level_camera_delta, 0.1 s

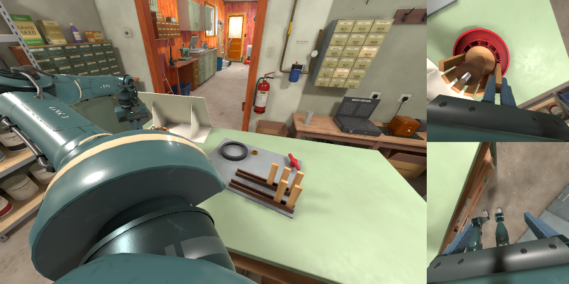R 390 309 -80, 0 100 0, 46 0 -89, 110. L -323 359 573, 0 100 0, -90 0 -44, 11. Base. Head 63 35. Camera 1388, 0 58 81, 100 0 0

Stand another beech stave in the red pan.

L500503500500500500489 B500500500
